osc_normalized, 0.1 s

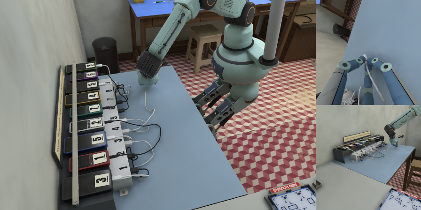R 484 186 34, -9 -65 -75, 9 75 -66, 2, tips 0 -17 150, 6 1 148, -5 2 148. Base. Camera 655 1061 672, -18 -73 -66, -97 25 0

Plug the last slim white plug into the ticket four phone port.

[0.000, 0.000, 0.000, 0.000, 0.000, 0.000, 0.70, 0.000, 0.000, 0.000, 0.000, 0.000, 0.000, 0.000, 0.000, 0.000, 0.000, 0.000, 0.000]
